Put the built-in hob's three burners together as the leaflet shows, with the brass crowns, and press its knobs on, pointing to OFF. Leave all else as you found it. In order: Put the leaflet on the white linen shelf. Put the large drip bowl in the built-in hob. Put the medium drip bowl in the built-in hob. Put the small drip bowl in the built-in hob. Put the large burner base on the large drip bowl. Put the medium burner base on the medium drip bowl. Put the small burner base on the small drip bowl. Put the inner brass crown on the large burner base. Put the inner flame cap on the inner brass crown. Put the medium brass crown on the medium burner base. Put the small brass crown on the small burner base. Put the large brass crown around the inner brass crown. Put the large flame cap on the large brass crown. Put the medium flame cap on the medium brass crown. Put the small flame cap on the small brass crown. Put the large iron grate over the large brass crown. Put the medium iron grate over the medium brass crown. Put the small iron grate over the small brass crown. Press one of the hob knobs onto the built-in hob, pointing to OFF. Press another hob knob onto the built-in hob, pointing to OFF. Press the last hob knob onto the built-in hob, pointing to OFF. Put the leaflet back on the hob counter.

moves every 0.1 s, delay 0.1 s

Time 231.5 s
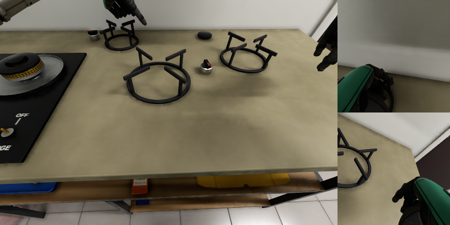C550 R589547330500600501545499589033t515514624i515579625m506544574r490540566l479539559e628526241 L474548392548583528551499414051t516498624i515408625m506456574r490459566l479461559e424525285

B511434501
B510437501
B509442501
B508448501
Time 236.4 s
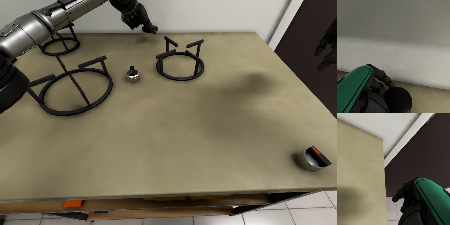C550 R589546330499600501545500589033t515514624i515579625m506544574r490540566l479539559e624526240 L481555399549582529553499415035t515488624i515419626m507455563r490458556l478459551e432527287

L468472477500491500500e458490489
L458488470500488500500e448497483
L454499467500487500500e448501480
L454501467499487500500e454502478
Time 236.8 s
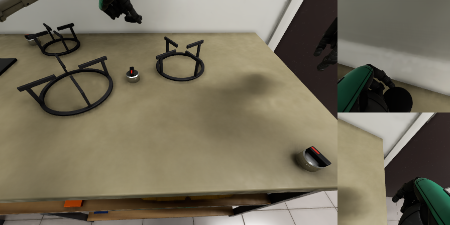C550 R589547330499600501545499589033t515514624i515579625m506544574r490540566l479539559e624526240 L464548389543582537566500425035t516488624i515419625m507455563r490457556l478459551e413525281

L454502467499487500500e459502477
L454501467499487500500e462502475
L454501467499487500500e466501474
L454500467499487500500e468501472
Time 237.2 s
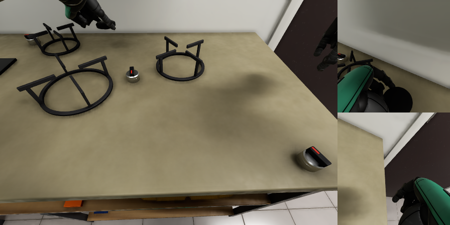C550 R589547330499600501545499589033t515514624i515579625m506544574r490540566l479539559e624526240 L442548373534582546581500441035t516488624i515419625m507455563r490457556l478459551e396526271

L454500467499487500500e471501472
L454501467499487500500e473502471
L454500468499487500500e475502469
L454500468499486500500e478502469
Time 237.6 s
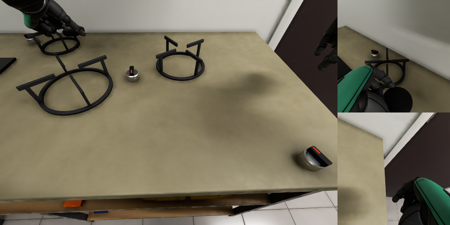C550 R589546330499600501545500589033t515514624i515579625m506544574r490540566l479539559e624526240 L424548361526582550590499455035t516488624i515419625m507455563r490457556l478459551e384526258

L454500467500486500500e481501470
L454501467500487500500e482502468
L454501468499487500500e484502468
L454500468499487500500
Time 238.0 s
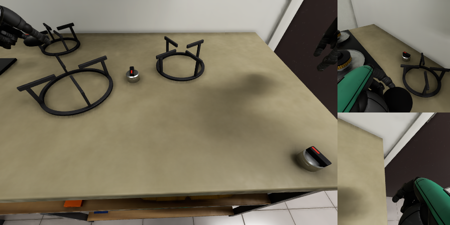C550 R589547330499600501545499589033t515514624i515579625m506544574r490540566l479539559e624526240 L404548348515582555597500474035t516488624i515419625m507455563r490457556l478459551e376527244

L455500468499487500500
L457499470499487501500
L466500476500489501500
L475500483500492500500
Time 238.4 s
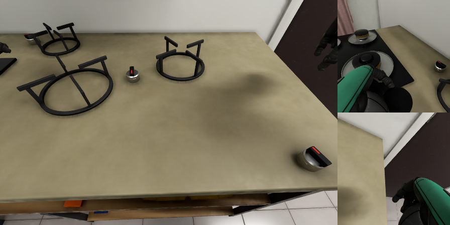C550 R589546330500600501545499589033t515514624i515579625m506544574r490540566l479539559e624526240 L386548336504583556600500492035t516488624i515419625m507455563r490457556l478459551e372528232

L487500491
hold
hold
hold
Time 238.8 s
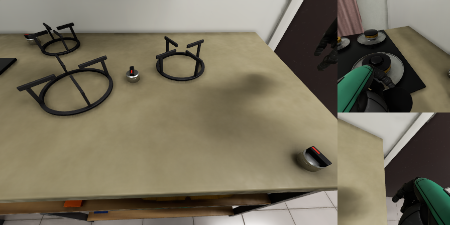C550 R589546330500600501545499589033t515514624i515579625m506544574r490540566l479539559e624526240 L383548334503583556600500495035t516488624i515419625m507455563r490457556l478459551e372528230

L500499500
hold
B500503501
B500510504
B500520509
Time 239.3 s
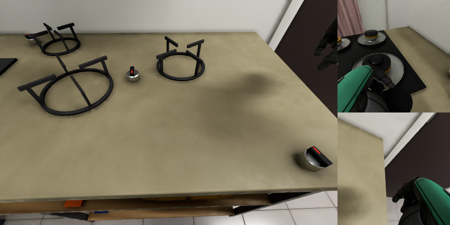C550 R588547330499600501545500589033t515514624i515579625m506544574r490540566l479539559e623526240 L383547334502583556600500495035t516488624i515419625m507455563r490457556l478459551e371528230

B499532514
B499542519
B499550522
B499556525
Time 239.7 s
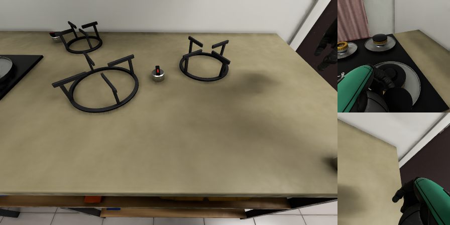C550 R589547330499600501545500589033t515514624i515579625m506544574r490540566l479539559e624526240 L383548334503583556600500495035t516488624i515419625m507455563r490457556l478459551e371528230

B498560527
B498563529
B498563529
B498562528
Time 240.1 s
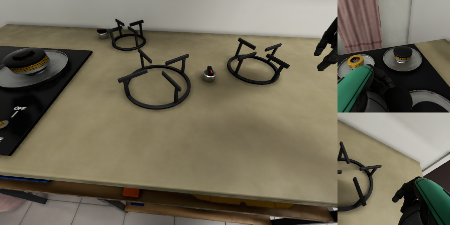C550 R589546330500600501545499589033t515514624i515579625m506544574r490540566l479539559e624526240 L383548334503583556600500495035t516488624i515419625m507455563r490457556l478459551e372528230

B498559526
B498554524
B498546521
B499537517
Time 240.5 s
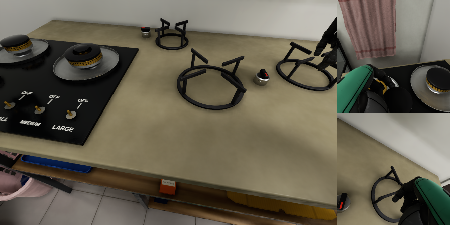C550 R589546330500600501545499589033t515514624i515579625m506544574r490540566l479539559e625526240 L383548334503583556600499495035t516488624i515419625m507455563r490457556l478459551e372528230

B500528513
B500517508
hold
hold
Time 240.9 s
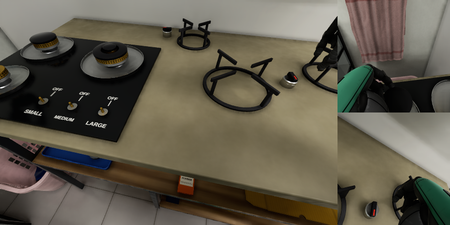C550 R589546330500600501545499589033t515514624i515579625m506544574r490540566l479539559e625526240 L383548334503583556600499495035t516488624i515419625m507455563r490457556l478459551e373528229

hold
hold
hold
hold
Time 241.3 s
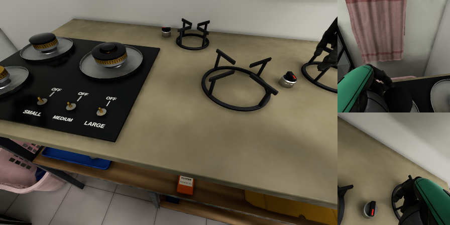C550 R589546330500600501545499589033t515514624i515579625m506544574r490540566l479539559e624526240 L383548334503583556600500495035t516488624i515419625m507455563r490457556l478459551e372528230

hold
hold
hold
hold
L501503496498500503500
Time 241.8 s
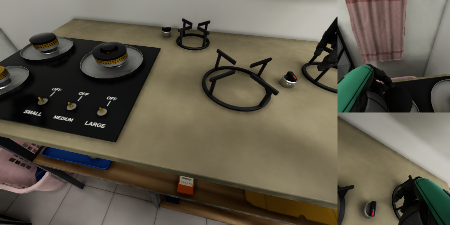C550 R589546330500600501545499589033t515514624i515579625m506544574r490540566l479539559e624526240 L383548334503583556600500495035t516488624i515419625m507455563r490457556l478459551e372528230

L502508493496500506500
L502518493496500506500
L502524495497500504500
L501521497498500502500
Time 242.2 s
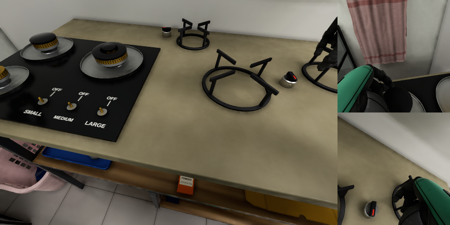C550 R589546330500600501545499589033t515514624i515579625m506544574r490540566l479539559e624526240 L383554331497585552600507495035t516488624i515419625m507455563r490457556l478459551e371529229

L500514499
L500507500
hold
Lt499478497
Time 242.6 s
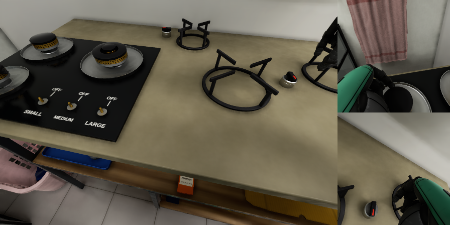C550 R589546330499600501545499589033t515514624i515579625m506544574r490540566l479539559e624526240 L383558331496586551600508495035t518488624i515420625m507455563r490457556l478459551e371530229

hold
Rt500503500i500497500 L500502500t498483498i501517498
R496499502501497502500t500509500i500492500 Lt499494500i500506500
R492499505502494504500t500502500i500499500 L499501500t500501500i500499500
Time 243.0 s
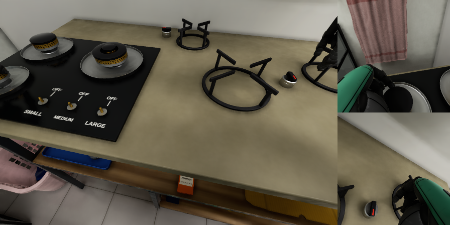C550 R588546330498600501543499590028t515517624i515576625m506544574r490540566l479539559e624526240 L383558331496586551600507495036t518488624i515419626m507455563r490457556l478459551e371530229

R487499507502491506500t500501500i500499500m500500499r500500499l500500499 Lt500502500
R484499509503488507500t500502500i500496500m501500500r499500500l500500501 Lt500502500i500498500
R483498510503487509500t500504500i500495500m500500501 Lt500502500i500498500
R483498510503486509500t500504500i500495500m500500501l500500501 L501497500t500505500i501495500m500500502r500501501l500501501
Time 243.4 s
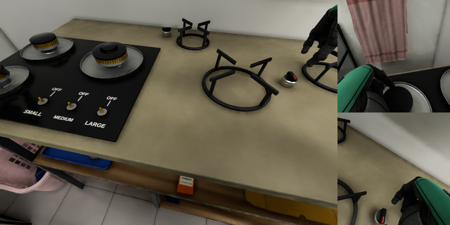C550 R580546334486599504526500597022t515521624i515572625m506543574r490540566l479539560e624526240 L383559331496586551600508495040t518491624i515416626m507455563r490457556l478459551e371530229

R482499510502486509500t500504500i500497500 L502487500t498506500i500494500m500501506r500503503l501502503
R482499510502486510500t500501500m500500499r500500499l500500499 L506477499500502500500t497496500i500503500m500501511r500502510l501502509
R482499510501487510500 L520474498499506500500t498488500i500511500
R484499510501488509500i500499500r501500500 L535477497499510500500i500511500
